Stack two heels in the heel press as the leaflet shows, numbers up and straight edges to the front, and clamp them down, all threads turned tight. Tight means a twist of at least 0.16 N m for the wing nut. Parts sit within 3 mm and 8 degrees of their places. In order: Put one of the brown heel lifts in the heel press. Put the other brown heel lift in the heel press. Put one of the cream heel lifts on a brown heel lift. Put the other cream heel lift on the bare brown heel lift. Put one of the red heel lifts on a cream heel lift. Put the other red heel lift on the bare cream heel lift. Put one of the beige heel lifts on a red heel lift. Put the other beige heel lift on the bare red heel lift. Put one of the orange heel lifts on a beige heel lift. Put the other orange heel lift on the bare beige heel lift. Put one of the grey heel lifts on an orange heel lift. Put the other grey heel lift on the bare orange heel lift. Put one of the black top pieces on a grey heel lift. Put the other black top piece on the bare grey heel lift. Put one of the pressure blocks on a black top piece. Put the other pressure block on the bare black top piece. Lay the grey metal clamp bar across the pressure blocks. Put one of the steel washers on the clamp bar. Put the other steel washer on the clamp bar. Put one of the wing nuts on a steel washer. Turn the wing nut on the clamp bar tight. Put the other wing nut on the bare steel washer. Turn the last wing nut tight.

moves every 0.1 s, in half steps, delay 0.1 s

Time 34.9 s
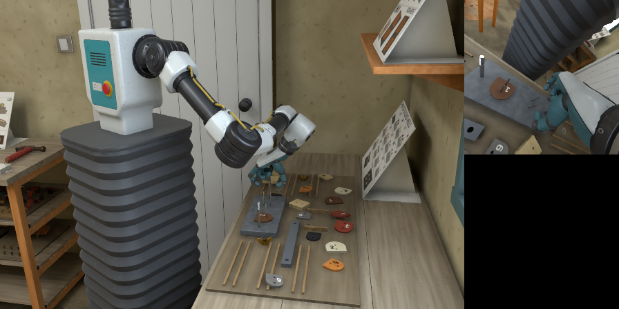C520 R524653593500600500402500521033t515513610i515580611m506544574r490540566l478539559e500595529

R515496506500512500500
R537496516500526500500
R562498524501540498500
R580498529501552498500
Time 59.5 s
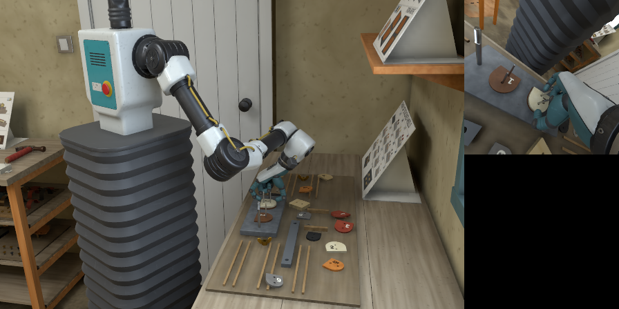C520 R524666594500600500402500521030t516516609i516578610m506544565r490542557l478541552e492608540

R500442503t499499500m500500506l500499503
R499426502t499499500m500500505r500500502
R497424500m500499504l500500502
R497434500
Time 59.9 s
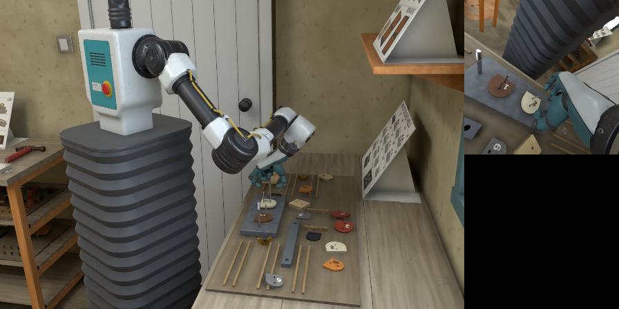C520 R524653594501600499402501521032t515515609i516579610m506544573r490541562l478540556e498600534

R499454502m500500501r500500502
Rl500500502
Rr500500502
R499498502
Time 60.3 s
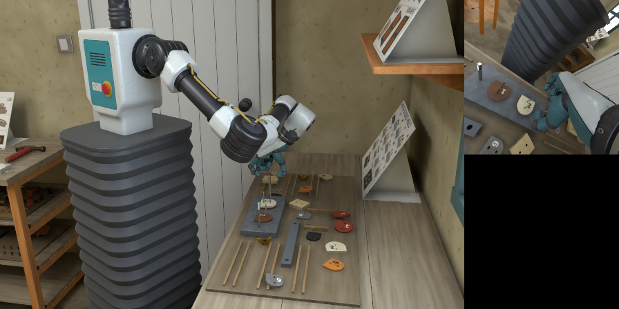C520 R524645594500600499402500521032t515514609i516579610m506544574r490541564l478540558e504591529

Rr500499501l501499501
Rr500499501
B498499500
B492497500
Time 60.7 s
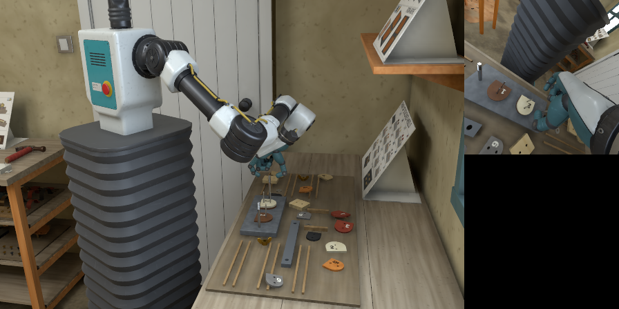C520 R524645594500600500402500521032t515514609i516579610m506544574r490540566l479539560e504591529

B483494500
B474490499
B467487499
B460484499
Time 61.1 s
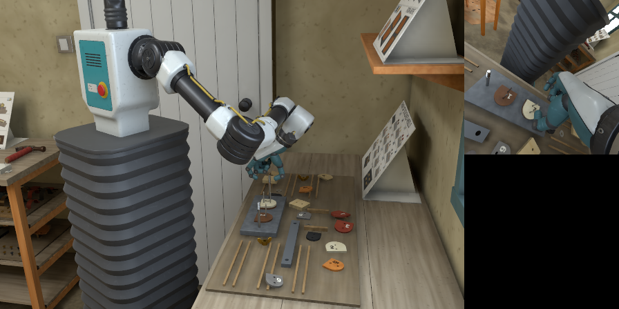C520 R521646587500600499402500521032t515514609i516579610m506544574r490540566l479539560e501590522

B456483499
B455482499
B454482499
B456483499
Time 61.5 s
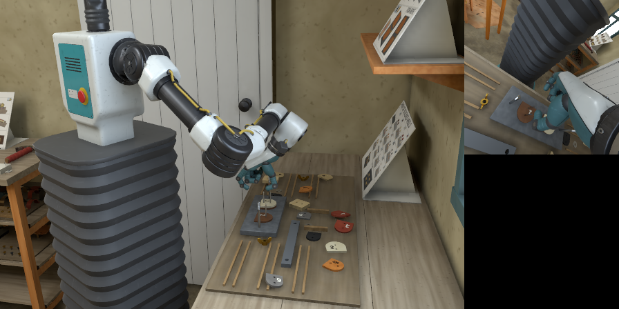C520 R513646567500600500402500521032t515514609i516579610m506544574r490540566l479539560e494591504

B460484499
B465486500
R503498507500500500500 B471489500
B480492500
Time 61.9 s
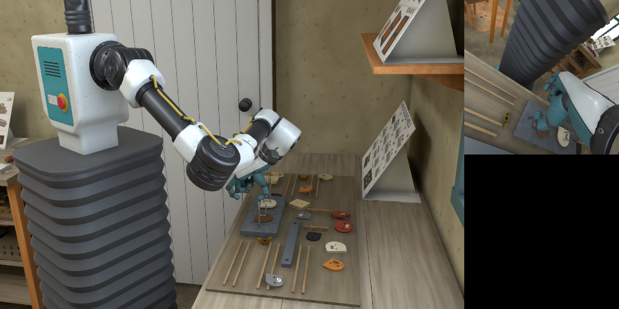C520 R506645550500600500402500521032t515514609i516579610m506544574r490540566l479539560e487591487

B489495499
R501500508
hold
hold
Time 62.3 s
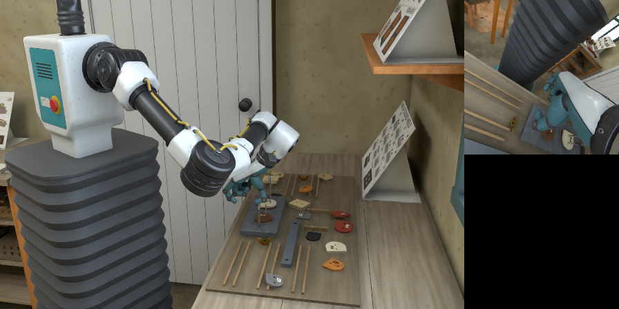C520 R505645546500600500402500521032t515514609i516579610m506544574r490540566l479539560e484592481

hold
hold
R515496496500512500500
R535498492500524500500
